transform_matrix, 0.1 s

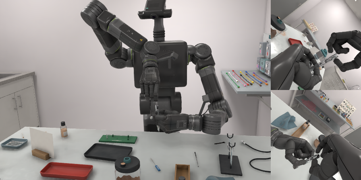R 443 -40 220, 8 4 -100, 99 -6 8, 8, tips 17 31 107, 18 63 108, 6 44 74, -10 40 66, -21 39 60. L 435 -44 172, -67 -73 11, -74 67 2, 0, tips 18 -35 106, 19 -55 108, 7 -45 63, -10 -43 56, -22 -42 51. Base. Camera 1378 -68 502, -97 -5 -24, -4 100 -4
right matrix: 0.056 0.995 0.085 0.443 0.997 -0.060 0.043 -0.040 0.048 0.082 -0.996 0.220; gripper: 0.008; thumb: 0.017 0.031 0.107; index: 0.018 0.063 0.108; middle: 0.006 0.044 0.074; ring: -0.010 0.040 0.066; little: -0.021 0.039 0.060
left matrix: 0.084 -0.738 -0.670 0.435 0.069 0.675 -0.735 -0.044 0.994 0.016 0.108 0.172; gripper: 0.000; thumb: 0.018 -0.035 0.106; index: 0.019 -0.055 0.108; middle: 0.007 -0.045 0.063; ring: -0.010 -0.043 0.056; little: -0.022 -0.042 0.051
base: 0.000 0.000 0.000

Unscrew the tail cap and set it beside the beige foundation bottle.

right matrix: 0.387 0.919 0.078 0.442 0.921 -0.389 0.020 -0.039 0.049 0.064 -0.997 0.220; thumb: 0.017 0.030 0.107; index: 0.018 0.064 0.108; ring: -0.010 0.040 0.065
left matrix: 0.085 -0.738 -0.670 0.436 0.068 0.675 -0.735 -0.043 0.994 0.017 0.107 0.172; thumb: 0.021 -0.054 0.096; index: 0.024 -0.034 0.089; ring: -0.010 -0.042 0.057
